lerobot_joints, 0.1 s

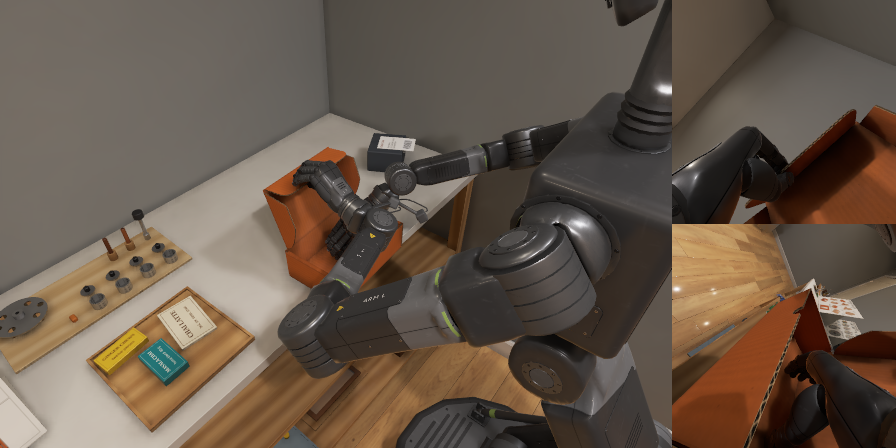R joints 47 30 -71 82 72 -37 -63, 504 -41 834, 46 6 -89, -6 100 4, 88, tips 9 -5 124, 17 98 125, 4 98 125, -13 99 122, -28 97 106. L joints 51 23 -83 97 -56 -73 93, 567 30 1059, 94 3 -35, -35 12 -93, 0, tips 15 -41 124, 16 -54 126, 4 -52 124, -13 -50 122, -28 -49 109. Torso joints 380. Base. Camera -68 613 1639, 53 -56 -64, -75 -66 -5
{"right_j1.pos": 47.3, "right_j2.pos": 29.6, "right_j3.pos": -70.6, "right_j4.pos": 82.0, "right_j5.pos": 72.4, "right_j6.pos": -36.8, "right_j7.pos": -63.5, "right_grip.pos": 92, "right_thumb_x.pos": 8.7, "right_thumb_y.pos": -5.3, "right_thumb_z.pos": 123.9, "right_index_x.pos": 17.3, "right_index_y.pos": 97.9, "right_index_z.pos": 124.8, "right_middle_x.pos": 3.9, "right_middle_y.pos": 97.9, "right_middle_z.pos": 125.5, "right_ring_x.pos": -12.5, "right_ring_y.pos": 98.8, "right_ring_z.pos": 121.7, "right_little_x.pos": -27.7, "right_little_y.pos": 97.4, "right_little_z.pos": 106.0, "left_j1.pos": 50.6, "left_j2.pos": 23.5, "left_j3.pos": -83.1, "left_j4.pos": 97.4, "left_j5.pos": -55.6, "left_j6.pos": -72.6, "left_j7.pos": 92.9, "left_grip.pos": 0, "left_thumb_x.pos": 15.0, "left_thumb_y.pos": -40.8, "left_thumb_z.pos": 123.6, "left_index_x.pos": 16.3, "left_index_y.pos": -53.7, "left_index_z.pos": 125.8, "left_middle_x.pos": 3.7, "left_middle_y.pos": -52.4, "left_middle_z.pos": 124.2, "left_ring_x.pos": -12.8, "left_ring_y.pos": -49.7, "left_ring_z.pos": 122.1, "left_little_x.pos": -27.6, "left_little_y.pos": -48.6, "left_little_z.pos": 108.9, "t1.pos": 380.3, "forward.pos": 0.0, "left.pos": 0.0, "turn_left.pos": 0.0}

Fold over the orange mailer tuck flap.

{"right_j1.pos": 46.8, "right_j2.pos": 28.7, "right_j3.pos": -71.2, "right_j4.pos": 79.4, "right_j5.pos": 73.1, "right_j6.pos": -36.8, "right_j7.pos": -65.1, "right_grip.pos": 91, "right_thumb_x.pos": 14.8, "right_thumb_y.pos": -4.3, "right_thumb_z.pos": 124.9, "right_index_x.pos": 21.3, "right_index_y.pos": 97.1, "right_index_z.pos": 125.3, "right_middle_x.pos": 4.0, "right_middle_y.pos": 98.1, "right_middle_z.pos": 125.5, "right_ring_x.pos": -12.5, "right_ring_y.pos": 99.0, "right_ring_z.pos": 121.6, "right_little_x.pos": -28.0, "right_little_y.pos": 97.8, "right_little_z.pos": 105.2, "left_j1.pos": 48.6, "left_j2.pos": 21.3, "left_j3.pos": -85.3, "left_j4.pos": 89.3, "left_j5.pos": -67.5, "left_j6.pos": -74.5, "left_j7.pos": 101.5, "left_grip.pos": 0, "left_thumb_x.pos": 18.7, "left_thumb_y.pos": -68.3, "left_thumb_z.pos": 110.3, "left_index_x.pos": 19.2, "left_index_y.pos": -34.4, "left_index_z.pos": 117.7, "left_middle_x.pos": 4.7, "left_middle_y.pos": -45.9, "left_middle_z.pos": 121.4, "left_ring_x.pos": -12.2, "left_ring_y.pos": -44.6, "left_ring_z.pos": 119.8, "left_little_x.pos": -27.5, "left_little_y.pos": -48.5, "left_little_z.pos": 108.8, "t1.pos": 379.6, "forward.pos": 0.0, "left.pos": 0.1, "turn_left.pos": 0.0}
